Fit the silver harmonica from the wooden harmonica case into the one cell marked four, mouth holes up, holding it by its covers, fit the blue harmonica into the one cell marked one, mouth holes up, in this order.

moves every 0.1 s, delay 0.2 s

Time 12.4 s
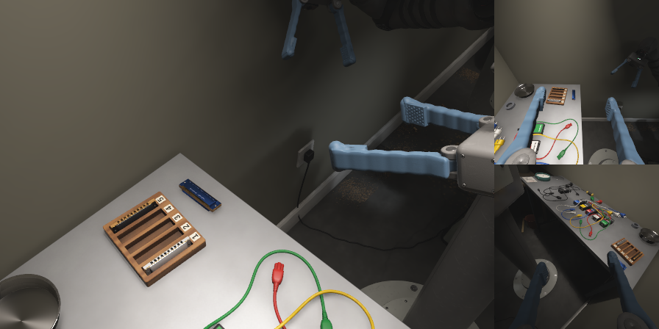C549 R537644440500559419407471479124e594662518 L536600347437544563575513565124e588628245

hold
R499501494500501500500
R497503484501503499500
R494506469502506498500
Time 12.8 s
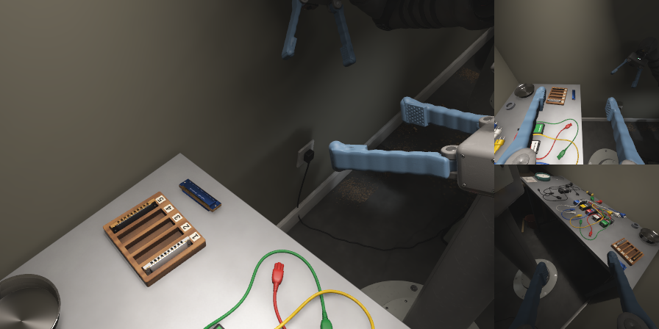C549 R537644440499559419406471480124e594662518 L536600347437544563575513565124e588628245

R490508456502510496500e476515477
R486510447503513496500e470517470
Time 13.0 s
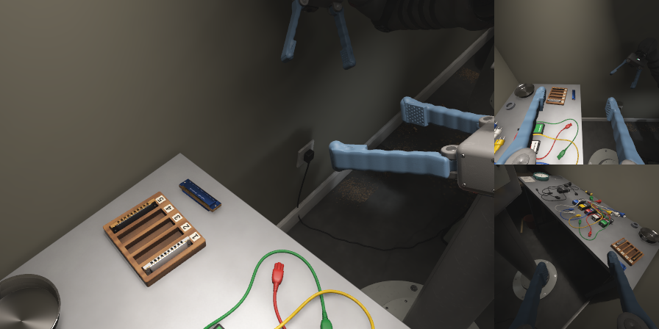C549 R536645436498560420406472482124e591664516 L536600347437544563574513565124e588628245

R482511441503514495500e464516464
R478511439503515495500e461512462
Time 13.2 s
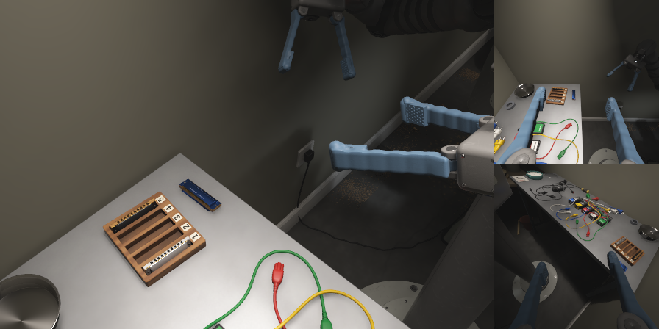C549 R534647427494561421404475488124e586666511 L536600347437544563574513565124e587628245

R474511438503516494490e459508459
R470512440504517494500e459504457
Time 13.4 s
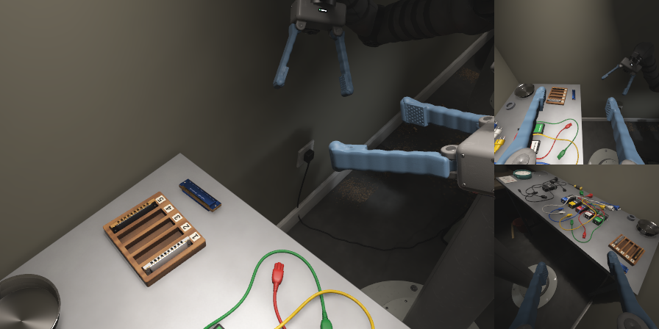C549 R529649414488564424402480498124e579668505 L536600347437544563574513565124e587628245

R467512442504518494477e459501455
R463512444504519494500e461498453
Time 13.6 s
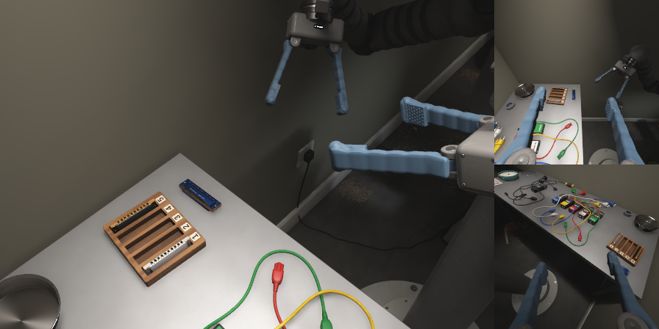C549 R524652404484566427402484507124e572669498 L536600347437544563574513565124e587628245

R460511446504519494469e461490458
R457512449505520494500e461478466
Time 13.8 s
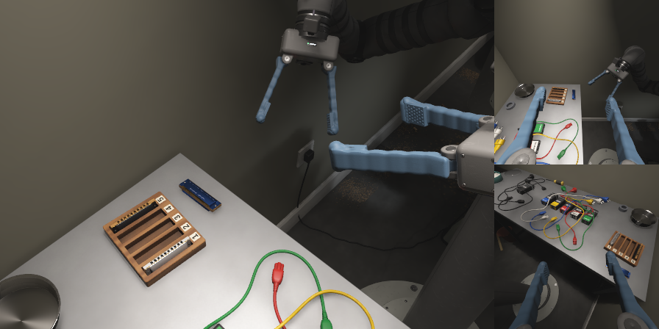C549 R519653396480568430402487515102e565669490 L536600347437544563574513565124e587628245

R453512452505520494485e461468472
R451513456505521494500e462462474
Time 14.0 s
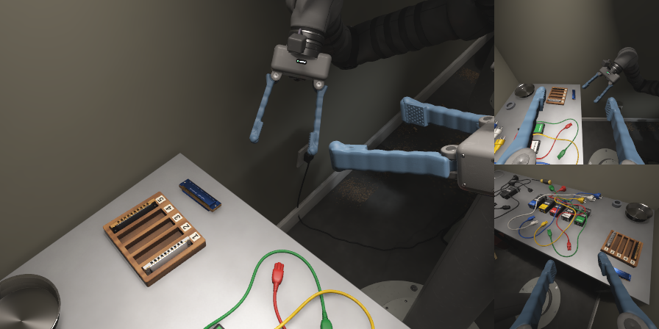C549 R512655387475571434404490525088e558666483 L536600347436544563574513566124e587628245

R448514459505522493485e463459472
R447514463505522493500e466456470
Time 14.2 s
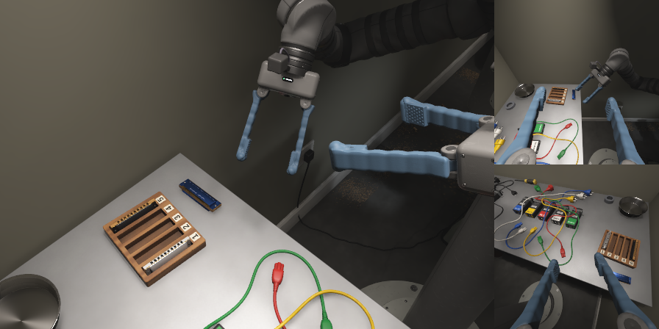C549 R504657379471574440407493536074e551659479 L536600347436544563574513566124e587628245

R446515467505522493485e469455467
R446516471505522493500e472454466
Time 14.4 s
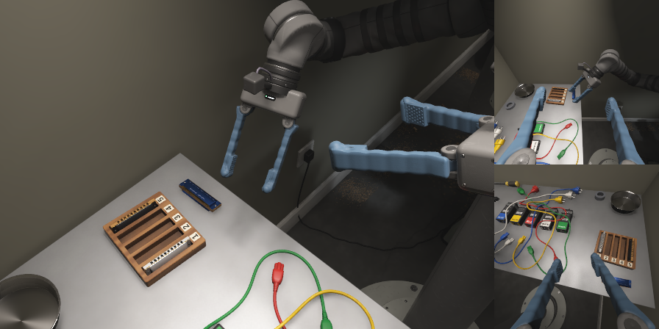C549 R495660372467578446412496548060e545652473 L536600347436544563574513566124e587628245

R447517475505522493484e476454463
R448518478505521493500e480455461
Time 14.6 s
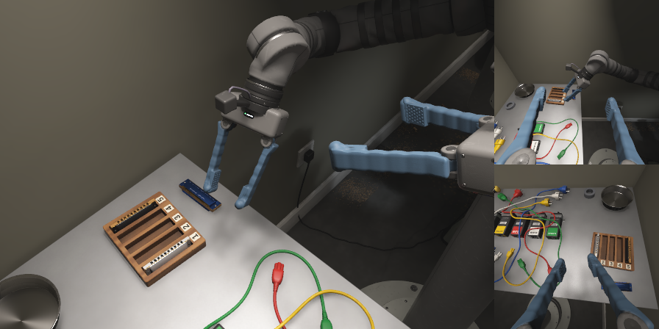C549 R486662367465581453419498558046e539644467 L536600347436544563574513566124e587628245

R449520481505520494484e485462457
R449524483503515496500e491476455
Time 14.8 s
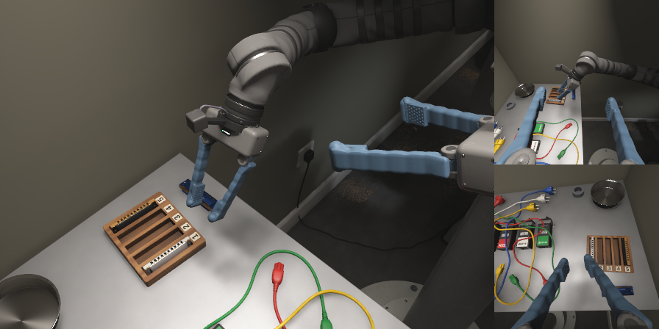C549 R477666363463584460426500568031e536636461 L536600347436544563574513566124e587628245

R447529484502509498500
R450535485
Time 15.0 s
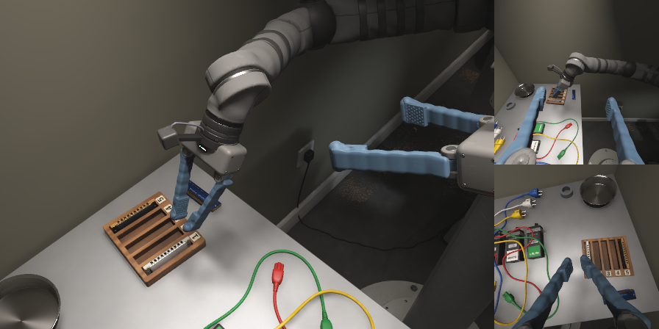C549 R468669360462586467434500575016e533630453 L536600347436544563574513566124e587628245

R457541487
R469541491
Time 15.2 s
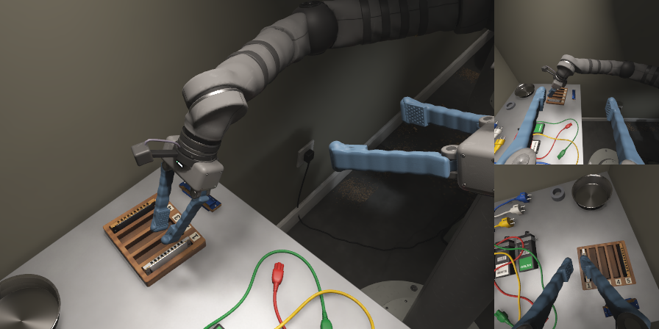C549 R457676356462587468436500577016e533630444 L536600347436544563574513566124e587628245

R480537495
R489526497
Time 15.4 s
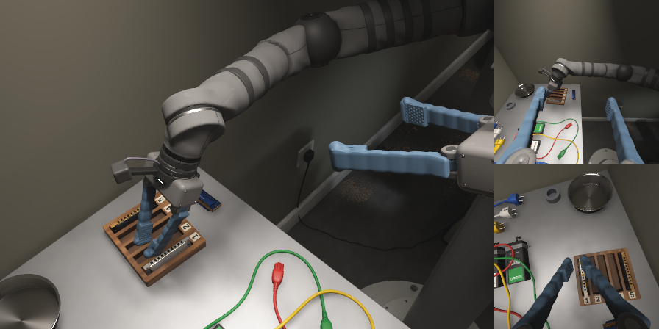C549 R453682355463587468436500577016e534632437 L536600347436544563574513566124e587628245

hold
hold
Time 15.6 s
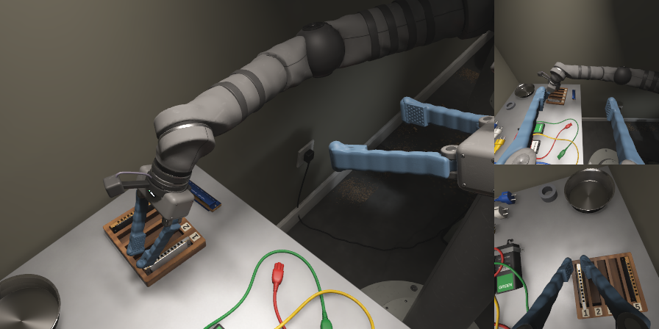C549 R451687354462587468436500577016e535634434 L536600347436544563574513565124e588628245

hold
R500502501
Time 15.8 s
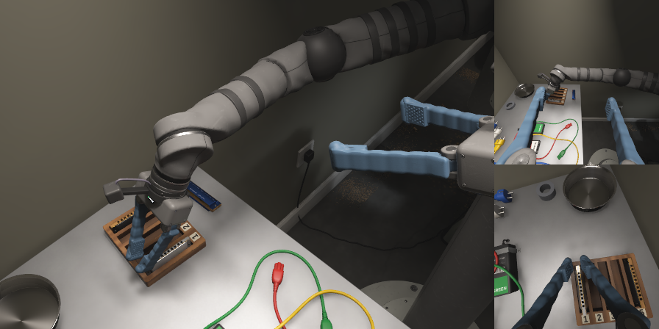C549 R450688354462587468436500577016e535635433 L536600347437544563574513565124e588628245

R500506500
R501512499
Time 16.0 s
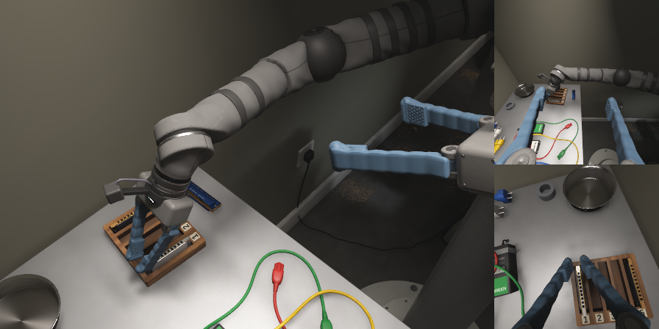C549 R450688354462587468436500577016e535635434 L536600347437544563574513565124e588628245

R501515499
R501515499
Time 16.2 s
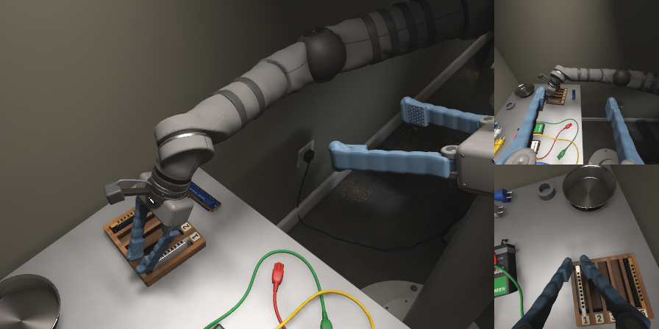C549 R450690354462587468436500577016e535635433 L536600347437544563574513565124e588628245

R500512500
R500508500
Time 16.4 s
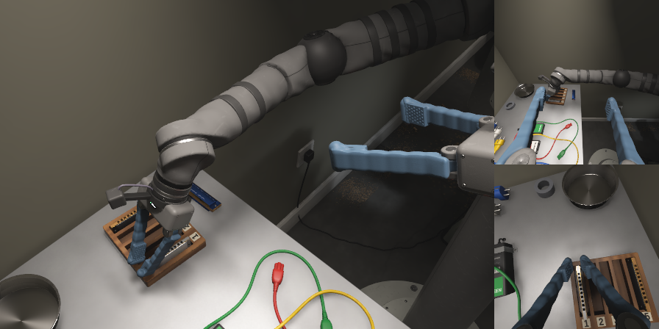C549 R451693354462587468436500577016e536637433 L536600347437544563575513565124e588628245

hold
R500502501
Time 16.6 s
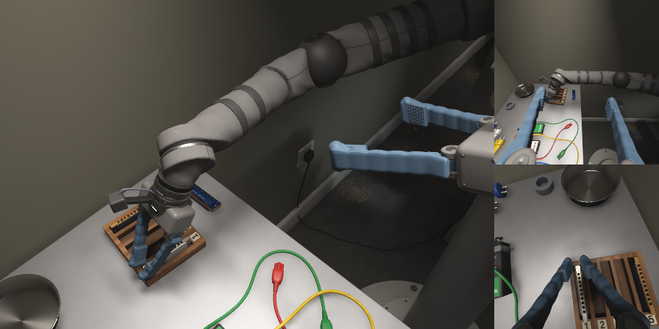C549 R451695354462587468436500577016e536638433 L536600347437544563575513565124e588628245

hold
R500501500500500500491
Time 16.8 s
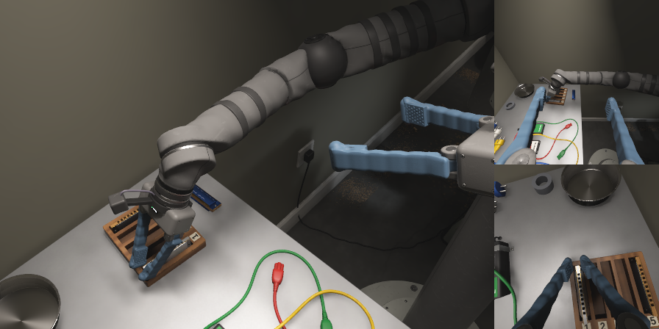C549 R451695354462587468436500577016e536638433 L536600347437544563575513565124e588628245

hold
hold
R500500500
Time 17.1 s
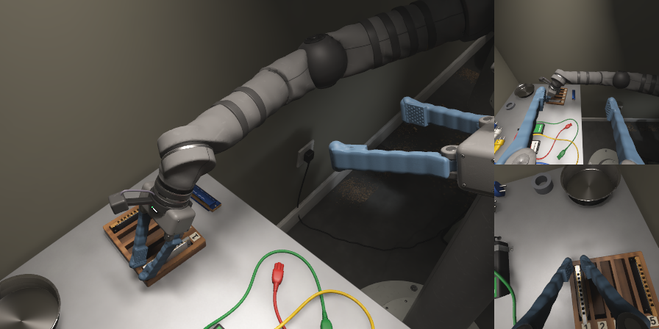C549 R451695354462587468436500577016e536638433 L536600347437544563575513565124e588628245

hold
hold
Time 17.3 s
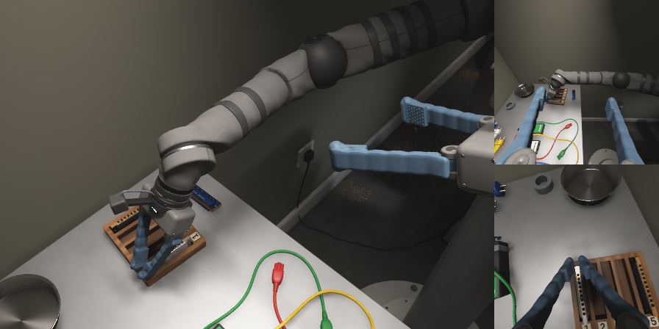C549 R451695354462587468436500577008e536638433 L536600347437544563575513565124e588628245

R500498501
R501495501
R501492501
R501490501
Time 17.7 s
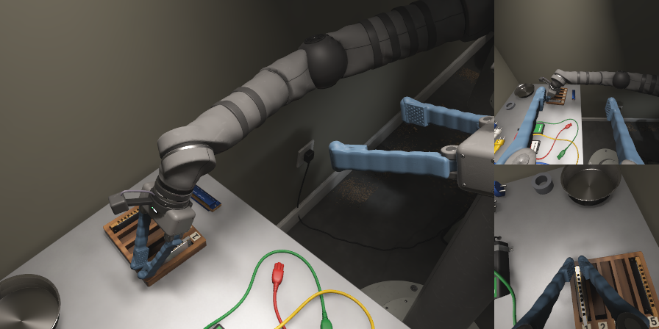C549 R451695354462587468436500577008e536638433 L536600347437544563575513565124e588628245

R501490501
R501490500
